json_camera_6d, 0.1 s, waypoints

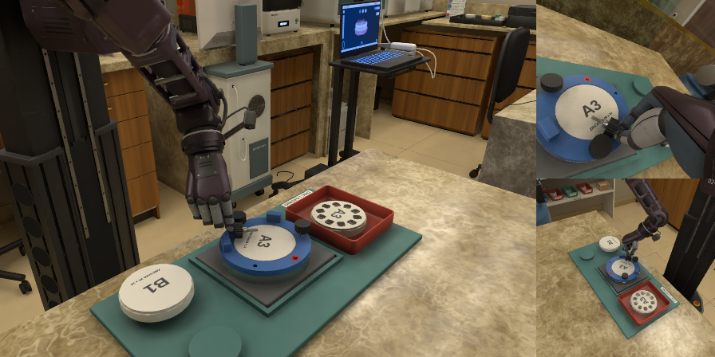R -60 73 651, 17 87 46, 9 45 -89, 0, tips 12 32 105, 15 41 105, 6 36 57, -8 34 51, -18 34 46. Base. Camera 427, 0 -89 -45
{"arm": {"position": [-0.060, 0.073, 0.651], "rotation": [0.981, -0.195, 0.005, 0.094, 0.450, -0.888], "gripper": 0.000, "thumb": [0.012, 0.032, 0.105], "index": [0.015, 0.041, 0.105], "middle": [0.006, 0.036, 0.057], "ring": [-0.008, 0.034, 0.051], "little": [-0.018, 0.034, 0.046]}, "base": [0.000, 0.000, 0.000]}

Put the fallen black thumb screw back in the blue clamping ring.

{"arm": {"position": [-0.057, 0.073, 0.652], "rotation": [0.979, -0.205, 0.007, 0.100, 0.450, -0.887], "gripper": 0.000, "thumb": [0.012, 0.037, 0.104], "index": [0.015, 0.040, 0.105], "middle": [0.006, 0.036, 0.059], "ring": [-0.008, 0.034, 0.052], "little": [-0.018, 0.034, 0.047]}, "base": [0.000, 0.000, 0.000]}
